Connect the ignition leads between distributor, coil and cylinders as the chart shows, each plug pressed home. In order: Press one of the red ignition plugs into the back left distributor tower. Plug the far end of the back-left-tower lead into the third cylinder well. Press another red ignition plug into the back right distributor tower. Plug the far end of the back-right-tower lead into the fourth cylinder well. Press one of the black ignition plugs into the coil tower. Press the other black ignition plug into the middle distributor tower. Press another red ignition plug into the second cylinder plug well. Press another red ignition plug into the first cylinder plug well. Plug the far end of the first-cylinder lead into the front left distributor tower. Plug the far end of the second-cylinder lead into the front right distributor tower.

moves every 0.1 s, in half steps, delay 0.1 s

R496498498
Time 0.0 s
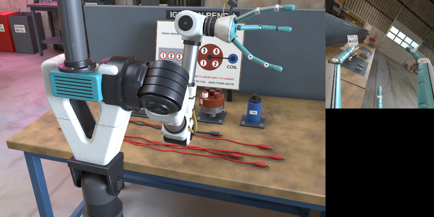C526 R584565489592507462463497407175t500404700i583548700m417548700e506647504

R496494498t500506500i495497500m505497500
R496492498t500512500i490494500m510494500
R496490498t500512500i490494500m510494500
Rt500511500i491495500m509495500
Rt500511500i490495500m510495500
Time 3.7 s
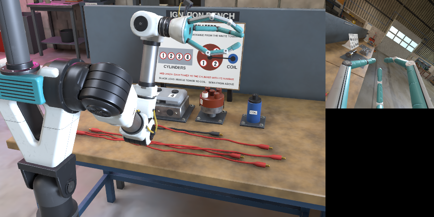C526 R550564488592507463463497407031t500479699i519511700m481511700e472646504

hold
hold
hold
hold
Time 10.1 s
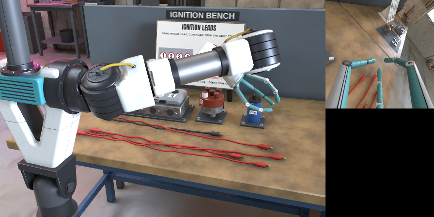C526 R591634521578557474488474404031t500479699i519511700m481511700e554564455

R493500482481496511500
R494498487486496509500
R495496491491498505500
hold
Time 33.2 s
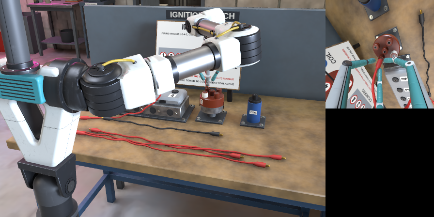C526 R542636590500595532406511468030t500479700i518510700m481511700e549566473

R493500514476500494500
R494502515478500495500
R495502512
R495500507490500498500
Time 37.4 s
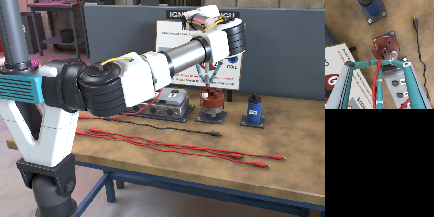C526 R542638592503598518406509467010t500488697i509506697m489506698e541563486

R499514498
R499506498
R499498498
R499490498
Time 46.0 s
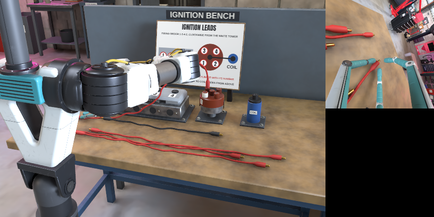C526 R402670588419558506478460589030t500479699i519511700m481510700e512594516

R502528499
R499518498
hold
Rt500501500i496498499m503497499
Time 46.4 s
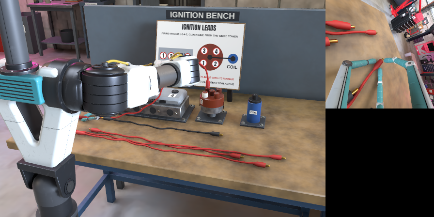C526 R402673588419558506478460589029t500481699i519511700m483512700e512597515

Rt500506498i488493496m511492496
Rt500512496i481489493m518488493
Rt500512496i482489493m517489493
Rt500506499i495497499m509493497
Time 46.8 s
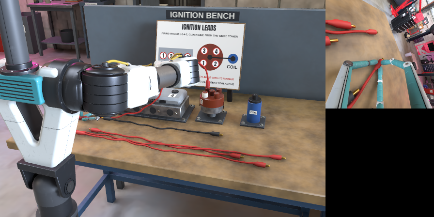C526 R402674588419558506478460589012t500486697i509505696m489508698e512598515

Rt500510498i490494497m513490495
Rt500511497i489494496m514488494
Ri488493495
Rm514487493
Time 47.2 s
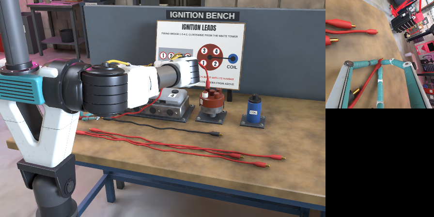C526 R403674588419558506478460589012t500487697i509505697m489508698e512598515

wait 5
R497490500m514486493
R499474498500500497500e504474502
R500446500503498495500
R504422499505496490500t500506498i498499499m508490496
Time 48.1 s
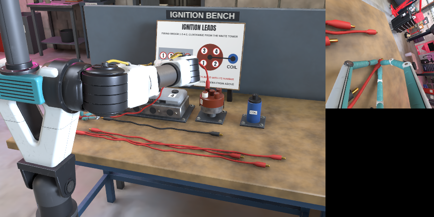C526 R403673589419559506478460589011t500486697i507504696m489507698e512597515

R510408499510490481500t500507498i498499500m508490496
R516404500515484474500m508489496e501396507
R521408500519478466500
R521412500520476465500
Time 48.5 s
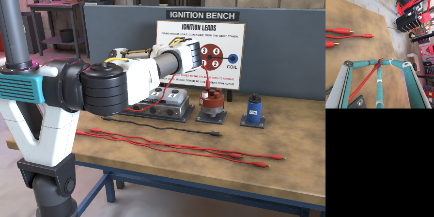C526 R405659589425566506469457585012t500485698i507504697m488506698e513584516

R523418499520474462500
R524420501520476462500
R524422501522476461500e476406499
R523420499522476461500i499499499e472406498
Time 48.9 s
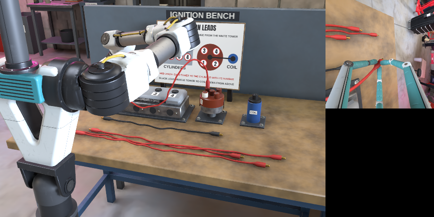C526 R410647589439579505449456574012t500485698i507504697m488506698e511568517

R523420499522476461500e471408493
R521422498522474461500e471416490
R521424498520474462500i500499500e470420489
R523424499520476462500
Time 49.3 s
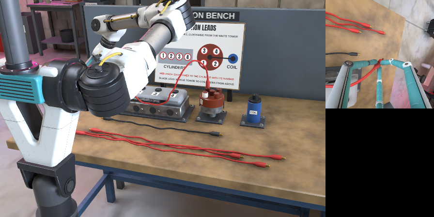C526 R415636589456589508431460561012t500485698i507504696m488506698e507553516

R523424499520476462500
R526426499522476461500t499509497i501499501m510490495
R533432499522476461500
R541438499522476461500e482440476
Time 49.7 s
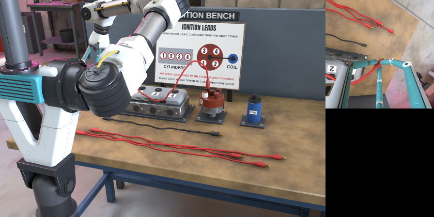C526 R421625590473595514417470547012t500485698i508504697m488506698e502541513

R554450502522476461500e490444472
R566460504522476461500e498452470
R583472509522476461500e513462468
R597482510520476462500e526472465
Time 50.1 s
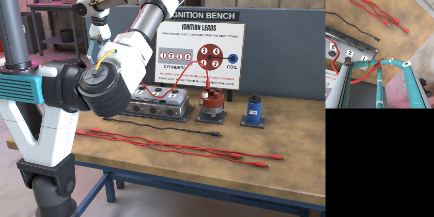C526 R431617591491597524407484532013t500485698i509504697m488506698e500532509

R612496512520476462500e538482465
R622508512520478465500e547490463
R627520514519480466500e554502465
R629526514518480469500e555508466
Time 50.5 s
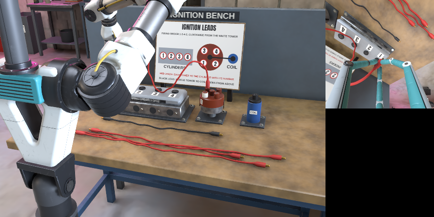C526 R450617594506594534402500518013t500485698i509504697m488506698e505528504

R629532517517482470500t499509497i499501500m509489495e557516468
R626538519515482471500e556522471
R614552524515484474500e550534484
R601566530513486478500t499509497m509488495e553560497
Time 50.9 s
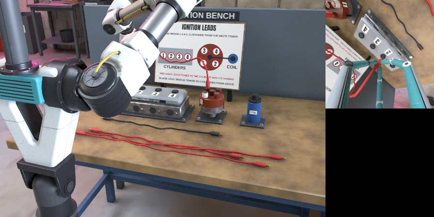C526 R472622598517588544401514509013t500485698i509504697m488507698e514529498

R577576532510492484500t499510496i498499499m510487494e549580511
R554580533505494491500t499509497i499500500m509488495e535576517
R532568528503498495500t499509497e520562520
R517552523t499509497e507542518
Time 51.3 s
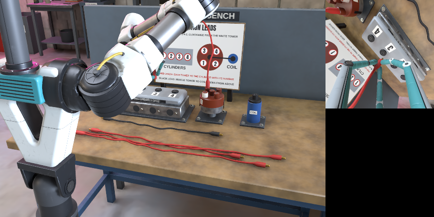C526 R485634603521585548403522505013t500486697i509505697m488507698e521539499

R505532512
R501516504502500499500
hold
hold
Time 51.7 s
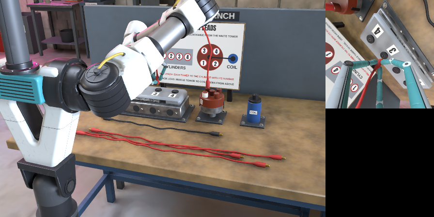C526 R486639606522584549403523505013t500486697i509505697m488507698e522544501

hold
hold
hold
hold
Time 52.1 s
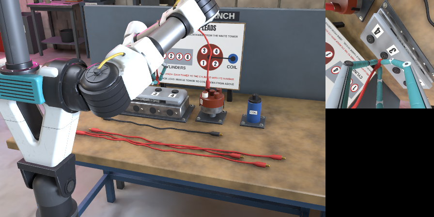C526 R486640606522584549403523505013t500486697i509505697m488507698e522544501

hold
hold
hold
hold
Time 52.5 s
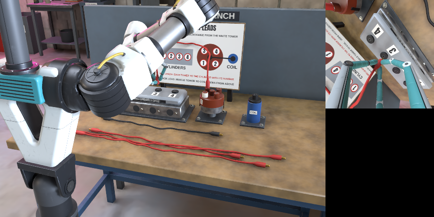C526 R486640606522584549403523505013t500486697i509505697m488507698e522544501

hold
hold
hold
hold
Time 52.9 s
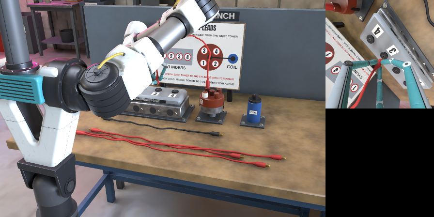C526 R486640606522584549403523505013t500486697i509505697m488507698e522544501

hold
hold
hold
hold
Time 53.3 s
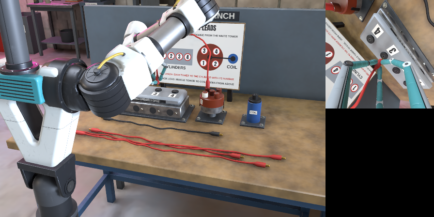C526 R486640606522584549403523505013t500486697i509505697m488507698e522544501

hold
hold
hold
hold
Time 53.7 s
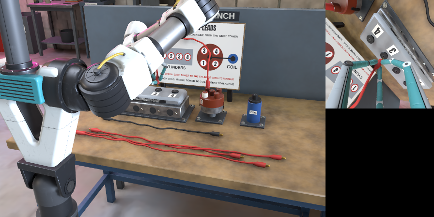C526 R486639606522584549403523505013t500486697i509505697m488507698e522544501

hold
R499506498502496499500e510516499
R500512500505494496500e516528500
R502514499e518536500
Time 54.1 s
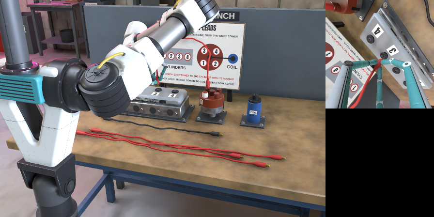C526 R486640606522584550403523504013t500486697i509505697m488507698e522545501

R500510500e517532499
R499506498e511526501
R496504498
R499506498
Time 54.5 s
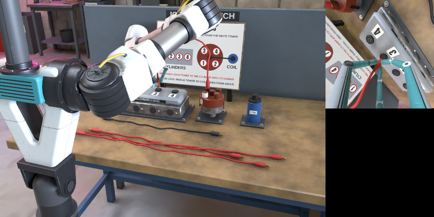C526 R487642606522583551403524502013t500486697i509505697m488507698e524549501

R499508498t499508498m510488495
R499510498
R496510498
R496508498
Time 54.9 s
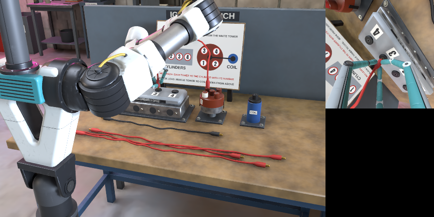C526 R487644606522583551403524502013t500485697i509505697m488507698e525551502

hold
Rt499510497i497499499m512487494
Rt499512496i494498498m513486493
Rt499514495i492496497m515484492
Rt499513496
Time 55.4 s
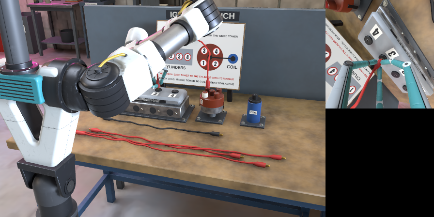C526 R487644606522583552403524503012t500485697i509504697m488506698e525551502

R497504500t499520492i484491492m524479486
R497508500t499523491i481489491m527478484
R497512500t499523491i481489491m528477484
R500518500t499523491
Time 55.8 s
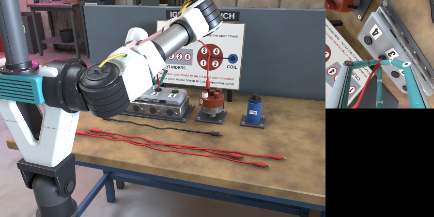C526 R487644606522583552403524503011t500486697i507504696m488506698e525551502

R500520500t499523491
R500520500t499523491i482490492m528477483
R498522501
R500522503t499523491i483490493
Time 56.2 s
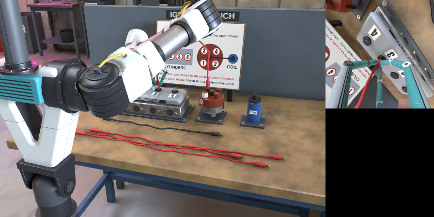C526 R486646605522583552403524503010t500486697i507503696m488506698e525552502

R500522503
Rt499522491i485491494
R501516502t500522492i477488489m529484486
R500506503
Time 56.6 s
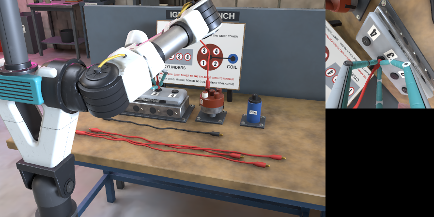C526 R486647605522583552403524503010t500486697i506503695m488506698e525553503

R500496503
R498488501
R498484501
Rt500521492i477486488m527480485
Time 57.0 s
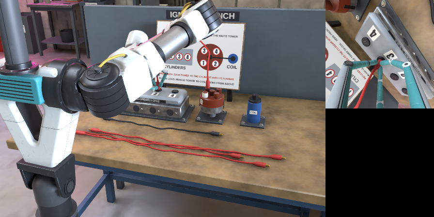C526 R487647605522583551403524503009t500487697i506504695m490508698e525553502

Rm520479488
Rm518476488
hold
Ri478486488m517475488
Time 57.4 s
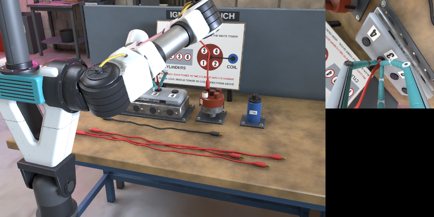C526 R487647605522583551403524502007t500487697i505503695m495509697e525553502

Rt500516494i484490492m513481491
R498492501t500505498i495497498m504493497
R497492500t500499500i501501501m500501500
R493482488t500499500i502501500m499501500
R485466476t500498500i502501500m498501500
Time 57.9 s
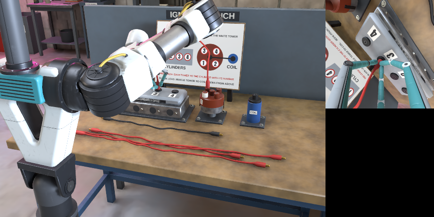C526 R487646605522583551403524502008t500486697i505503695m495510697e525553502

R477448457t500498500i502501500m497501500e506462476
R471434438499500498500t500497500i505503501m495501500
R469426416497498497500t500497502i508504503m492501502
R473426403492496496500t500497502i509505503m491500502
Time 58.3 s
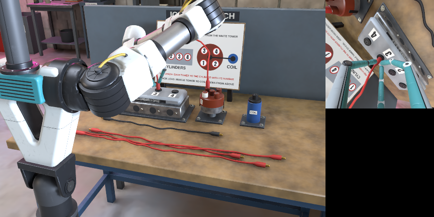C526 R484640600522583552403524503014t500483697i508505695m492511697e526548499

R497442398484488493500t500497502m493500502
R527464402475480489500i504502502
R554486412468474487500i502501501e534470432
R568498419464470486500m499500500
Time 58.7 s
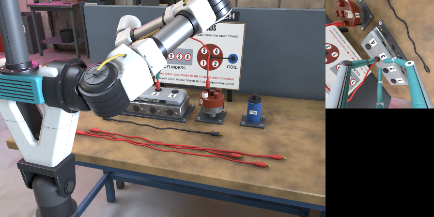C526 R483630585522585548404527496027t500479699i517510699m483511699e530540490

R572504427462470485500
R572506427462470485500
R571508429462470485500t500499500
R573508428463470484500
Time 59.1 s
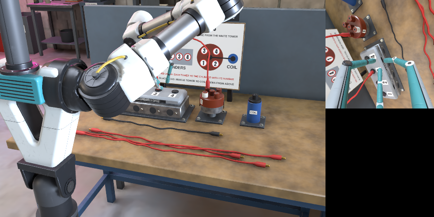C526 R494631572522591534409532474029t500479699i518510699m482511699e535537480

R573508428463468484500e530518461
R572508427463468484500e532526463
R572510427463468484500
R573510428463470484500
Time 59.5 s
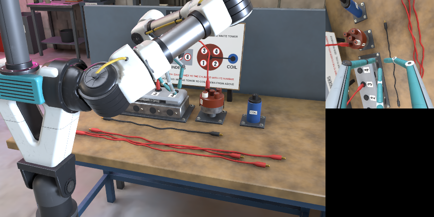C526 R507633559525595520418532453029t500478699i518510699m482511699e540538473

R571510429462470483500e526530472
R571508429462470483500e526532472
R570510428462470483500
R572510427463470484500
